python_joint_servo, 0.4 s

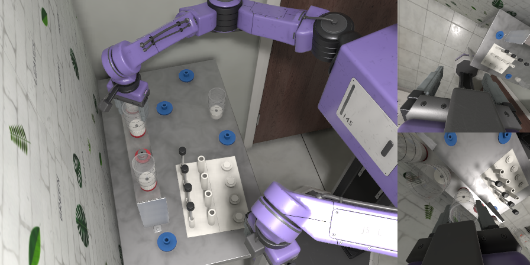R joints 80 56 110 78 -54 -125 -158, 573 -381 1033, -1 0 -100, -68 73 0, 56. L joints 147 26 46 93 -12 -97 72, 493 144 1184, 0 0 -100, 0 -100 0, 94. Torso joints 795. Base. Camera 719 317 2020, -24 -48 -85, -90 44 0
right.servo_j([1.393, 0.969, 1.921, 1.358, -0.946, -2.186, -2.762])
right.gripper.move(0.056)
left.servo_j([2.563, 0.457, 0.798, 1.631, -0.205, -1.688, 1.256])
left.gripper.move(0.094)
torso.move(0.795)
base.move(0.000, 0.000, 0.000)

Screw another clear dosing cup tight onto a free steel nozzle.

right.servo_j([1.493, 0.979, 1.775, 1.348, -0.922, -2.117, -2.017])
right.gripper.move(0.054)
left.servo_j([2.563, 0.453, 0.799, 1.624, -0.200, -1.695, 1.257])
torso.move(0.793)
